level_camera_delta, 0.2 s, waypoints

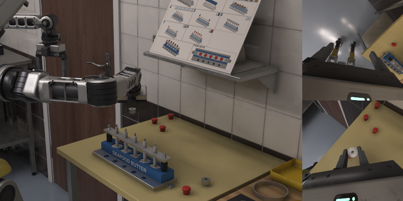R -72 616 1716, -1 80 60, 100 -1 3, 29. L -405 509 1856, 0 100 0, 91 0 -42, 110. Base. Camera 757, 0 32 95, 100 0 0

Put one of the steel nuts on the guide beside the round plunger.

R467492462502481501471 L500500500500500500500
